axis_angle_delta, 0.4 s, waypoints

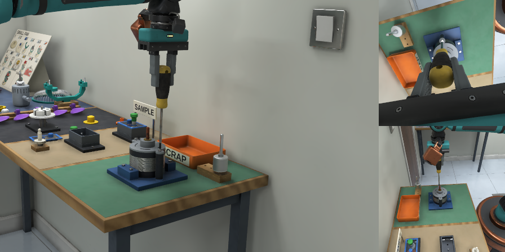R 649 -156 256, 0 0 -100, -94 34 0, 31. Camera -278 -803 442, 83 51 -25, 53 -85 4

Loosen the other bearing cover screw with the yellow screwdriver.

position: -0.1 -0.1 0.0; rotation: 0.00 0.00 -1.00 60.4; gripper: 2.2
